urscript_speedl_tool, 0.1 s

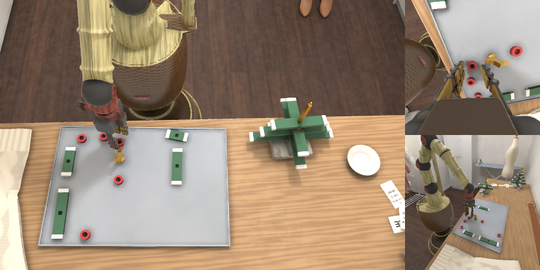R -233 1025 474, -1 100 0, -22 0 -98, 43. Base. Camera 1080, 3 90 43, 100 -4 0

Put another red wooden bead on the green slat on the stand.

speedl(in_tool([0.001, -0.002, 0.059, 0.00, 0.00, 0.00]), a=5)
rq_move(171)
set_base([0.000, 0.000, 0.00])
